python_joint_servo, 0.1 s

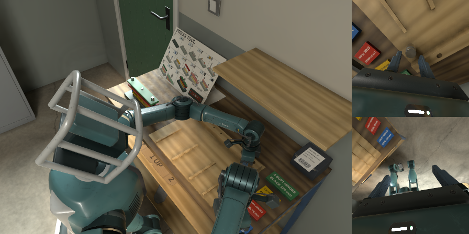R joints 140 43 -109 105 -51 98 -121, 375 -181 337, 0 0 -100, 0 -100 0, 110. L joints 80 25 -76 68 -102 96 19, 572 160 86, 0 1 -100, 38 93 1, 45. Torso joints 338. Base. Camera 194 -481 1055, 10 70 -71, 99 -14 0
right.servo_j([2.445, 0.750, -1.894, 1.837, -0.898, 1.705, -2.113])
right.gripper.move(0.110)
left.servo_j([1.401, 0.433, -1.328, 1.185, -1.782, 1.679, 0.336])
left.gripper.move(0.045)
torso.move(0.338)
base.move(0.000, 0.000, 0.000)

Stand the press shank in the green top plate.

left.servo_j([1.395, 0.436, -1.330, 1.188, -1.786, 1.669, 0.335])
